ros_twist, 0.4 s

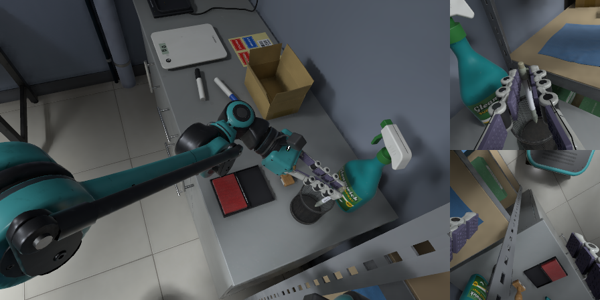R 379 -206 222, 0 0 -100, 0 100 0, 116. L 688 -241 160, -5 -96 -29, -100 5 0, 14. Camera 354 -93 697, 50 16 -85, 41 -91 7

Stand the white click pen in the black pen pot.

right_twist: {linear: {x: 0.000, y: 0.000, z: 0.000}, angular: {x: 0.00, y: 0.00, z: 0.00}}
right_gripper: {position: 0.116}
left_twist: {linear: {x: 0.000, y: 0.000, z: -0.058}, angular: {x: 0.00, y: 0.00, z: 0.00}}
left_gripper: {position: 0.009}
